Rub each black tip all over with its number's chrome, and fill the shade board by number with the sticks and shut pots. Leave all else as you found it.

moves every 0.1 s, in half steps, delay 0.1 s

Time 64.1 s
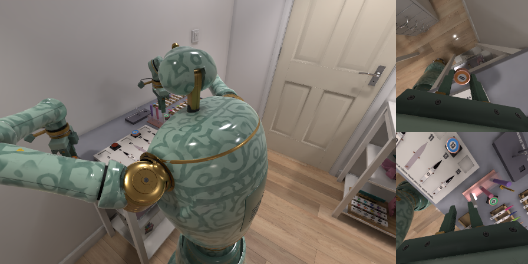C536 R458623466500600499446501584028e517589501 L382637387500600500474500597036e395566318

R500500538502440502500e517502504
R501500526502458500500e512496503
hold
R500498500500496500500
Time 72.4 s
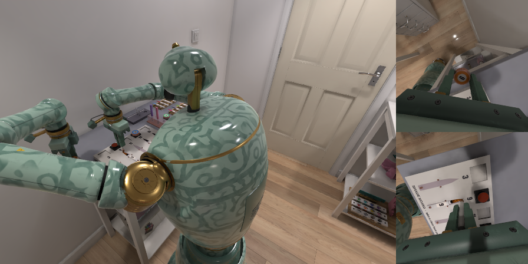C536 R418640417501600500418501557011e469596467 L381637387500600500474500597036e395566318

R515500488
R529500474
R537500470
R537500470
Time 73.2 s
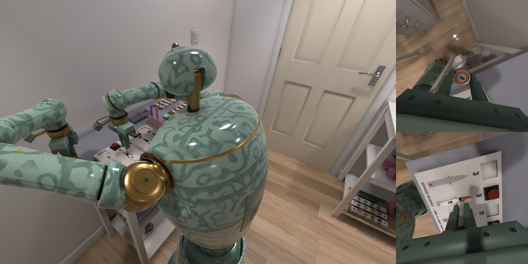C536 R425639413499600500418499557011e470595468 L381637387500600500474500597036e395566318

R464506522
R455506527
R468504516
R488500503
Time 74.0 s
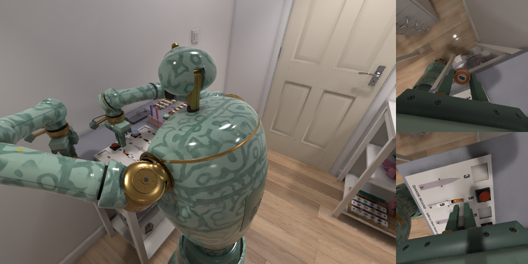C536 R421640415498600502418498557011e469596468 L381637388500600500474500597036e395566318

R513502490
R487504508
R464506522
R457508527
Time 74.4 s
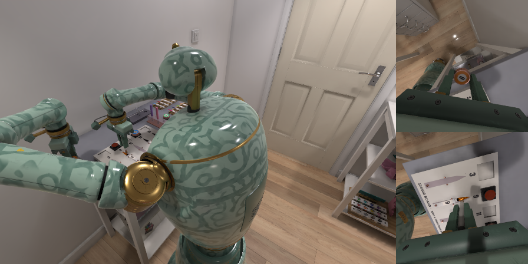C536 R422639415500600500418500557011e469595468 L382637387500600500474500597036e395566318

R470508518
hold
hold
hold
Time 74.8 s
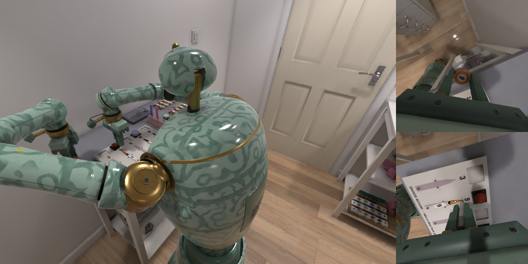C536 R417640417500600500418500557011e469597467 L382637387500600500474500597036e395566318

R487486508
R476470515
R462470522
R457484529
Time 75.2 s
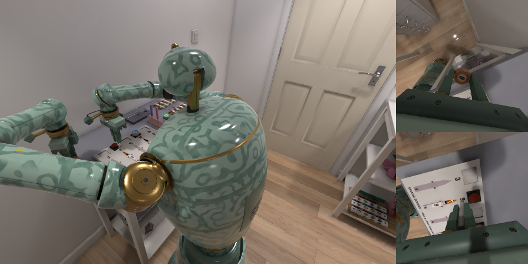C536 R413636420500600500418500557011e468595466 L381637388500600500474500597036e395566318

R461500527
R474510519
R495510513
R511504507
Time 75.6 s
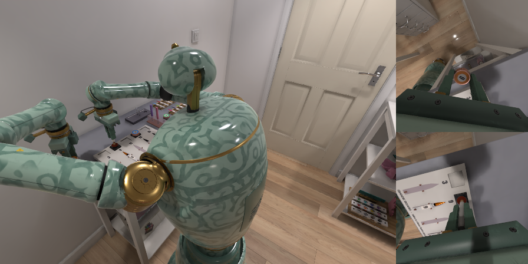C536 R406636425500600500418500557011e466595463 L381637387500600500474500597036e395566318

R507504505
R493504505
R486504498
R488504487
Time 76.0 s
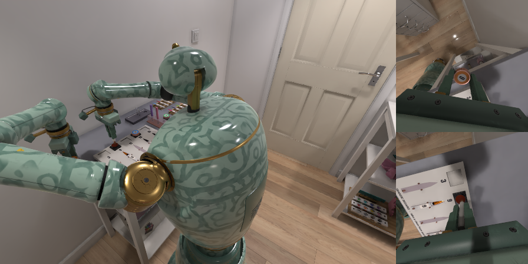C536 R406636426500600500418500557011e467595464 L382637387500600500474500597036e395566318

R498504482
R508504483e500510498
R517504490
R522502499
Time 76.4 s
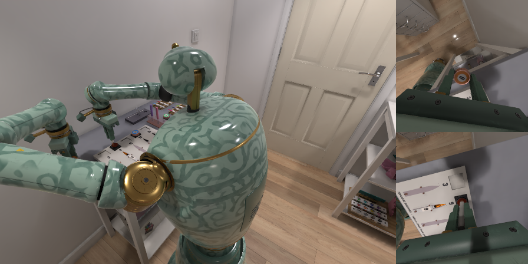C536 R406636423499600501418499557011e466595461 L382637387500600500474500597036e395566318

R520494500
R519488494
R528496481
R539510473
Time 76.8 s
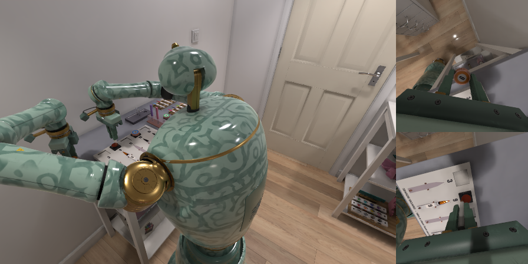C536 R410635422499600500418499557011e467594464 L381637388500600500474500597036e395566318

R537522474
R530526478
R530516476
R533502474
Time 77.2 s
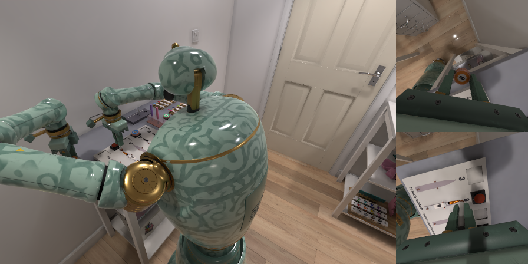C536 R417640417499600500418499557011e468596466 L381637388500600500474500597036e395566318

R539500469
R537502472e500502502
R527502487
R512502503
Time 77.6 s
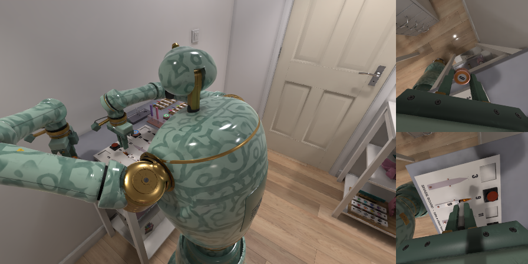C536 R424639411499600501418499557011e469595467 L382637387500600500474500597036e395566318

R497504512
R484504518
R465506526
R455506527
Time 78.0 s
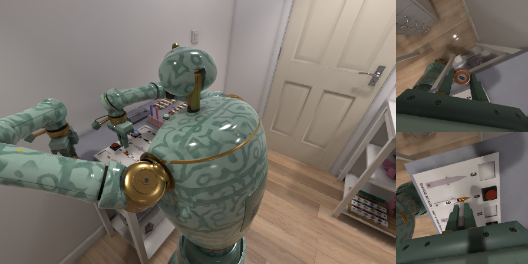C536 R422639414500600500418500557011e470595468 L382637387500600500474500597036e395566318

R466504516
R488500501
R515500490
R534498482
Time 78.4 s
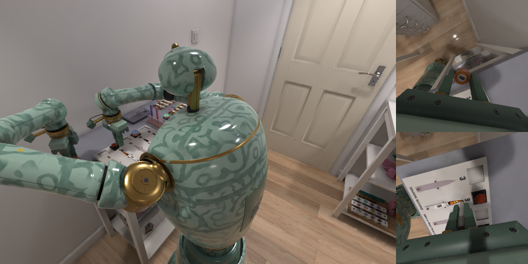C536 R417640417500600501418499557011e468596466 L381637387500600500474500597036e395566318

R543498475
R539500473e502502504
R520500480
R503500488
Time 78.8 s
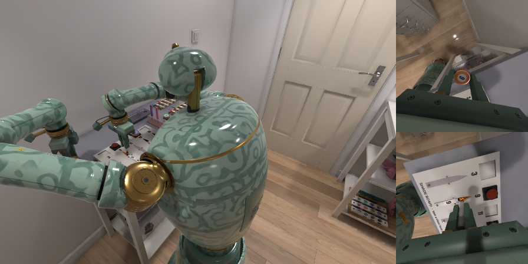C536 R425639413499600501418498557011e470595468 L382637388500600500474500597036e395566318

R492502497
R481504506
R464506520
R455506531
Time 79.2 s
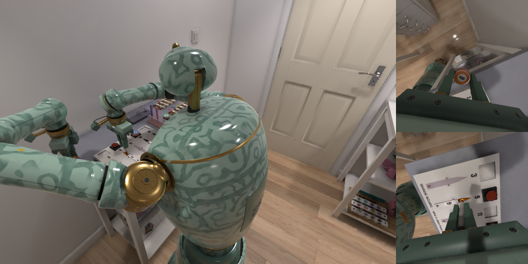C536 R422639413500600500418500557011e469595467 L382637387500600500474500597036e395566318

R471506526
R489504511
hold
hold
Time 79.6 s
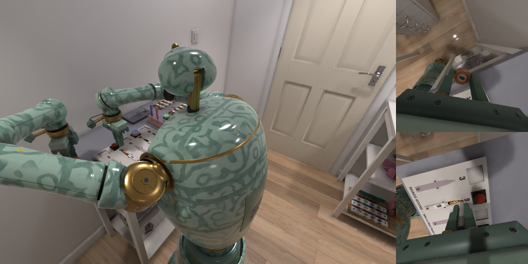C536 R417640417500600500418500557011e469597467 L382637387500600500474500597036e395566318

hold
R519500490
R536498480
R541498475
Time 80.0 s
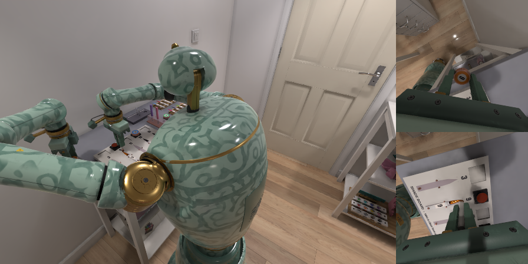C536 R419640416499600501418499557011e469596467 L381637388500600500474500597036e395566318

R535500474
R520500480
R502500484e495508493
R489502493e495514493
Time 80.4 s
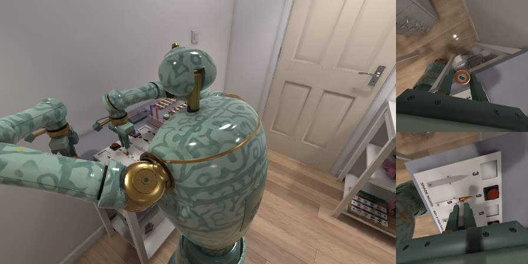C536 R425639413499600502418498557011e469594468 L382637388500600500474500597036e395566318

R478504504
R462506520
R457506531
R471506526
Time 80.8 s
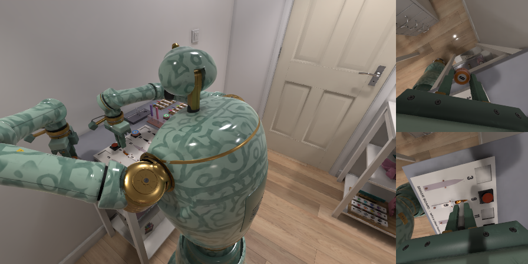C536 R419639415501600500418501557011e468596467 L382637387500600500474500597036e395566318

R493504511
R515500492
R532498476
R539498469
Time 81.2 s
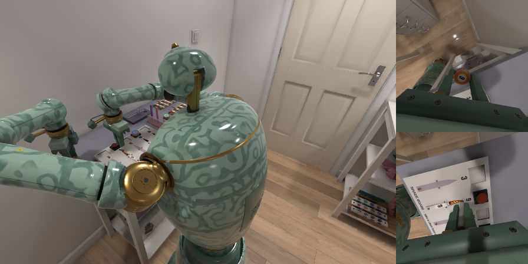C536 R419640416499600501418498557011e469596467 L381637388500600500474500597036e395566318

R537500470
R526502481
R510502497
R495502509e500512502
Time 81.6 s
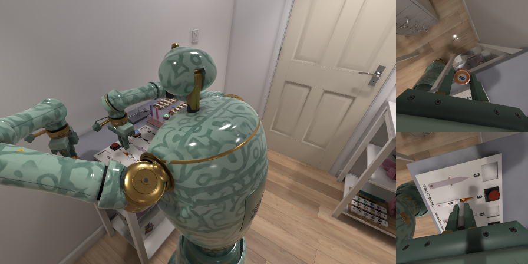C536 R425639412499600501418499557011e469594468 L381637387500600500474500597036e395566318

R484504516
R467506524
R455506529
R466506520
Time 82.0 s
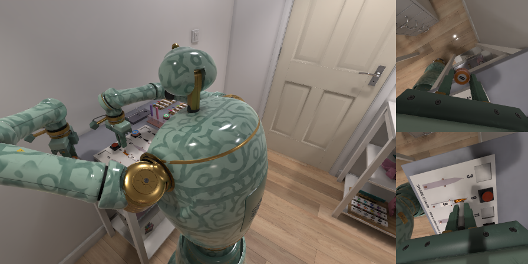C536 R420639415500600500418500557011e469596468 L382637387500600500474500597036e395566318

hold
R498500500
hold
hold
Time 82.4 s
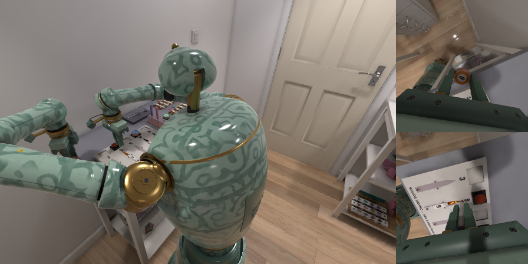C536 R417640417500600500418500557011e468597466 L382637387500600500474500597036e395566318

R500482498
R502464502 L504500504
R512450515 L521500528
R524448532 L540502554
R543464557e540480554 L553502574
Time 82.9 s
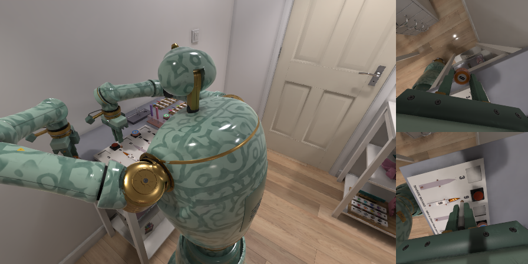C536 R417634418499600500418499557011e469592468 L383637390500600500474500597036e395566320

R557486578e556500570 L558504582
R562498587e567506575 L560504584
R564500587e573506572 L560504584
R564500585e576506566 L558504582
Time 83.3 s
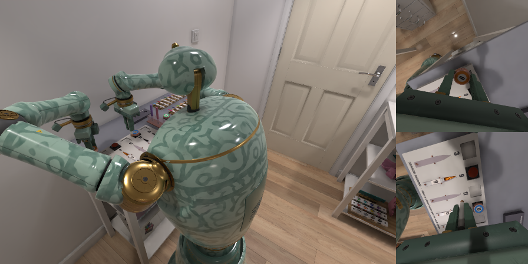C536 R428629433499600500418499557011e480590481 L395638407500600499474501596036e396563337

R562500587e581504559 L555508578
R562500587e585506553 L543522557
R562500587e586510547 L526534533
R562500583e587512540 L510524513
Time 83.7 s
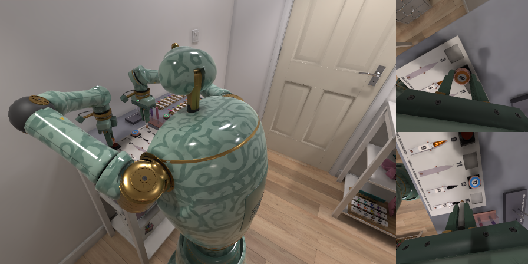C536 R442629452499600500418499557011e498591494 L406641423500600499474501597036e401564354

R560500582 L502508502
R553504572
R543508556
R524508530
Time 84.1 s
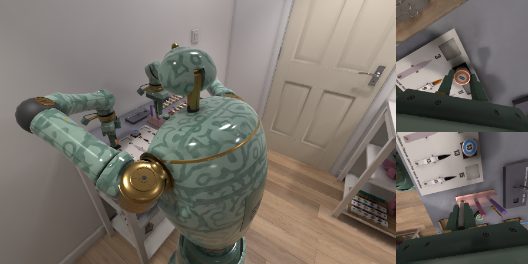C536 R454629470499600500418499557011e516594502 L407644425500600500474500597036e401566356

hold
hold
R500498500
hold
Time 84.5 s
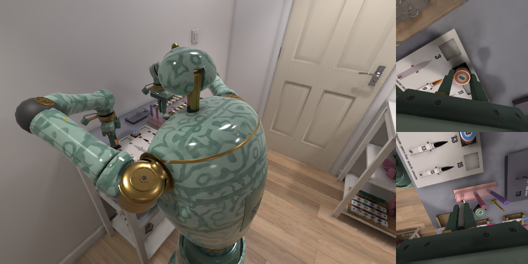C536 R457631473500600500418500557011e520595503 L407644424500600500474500597036e401566356

hold
R500512498
R500524498
R500530500
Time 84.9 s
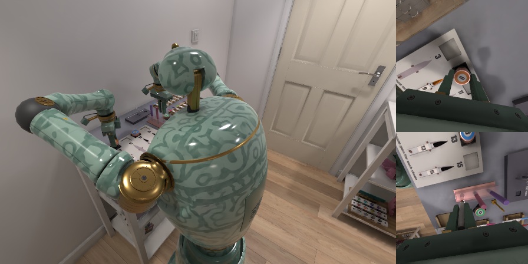C536 R457632473500600500418500557011e520595503 L407644424500600500474500597036e401566356

R502534500
R502540500
R502540500
R500526498
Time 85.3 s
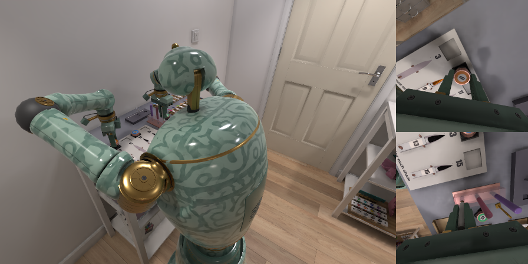C536 R457639474500600500418500557011e521601503 L407644424500600500474500597036e401566356

hold
hold
R502498500
R502498500500500500515
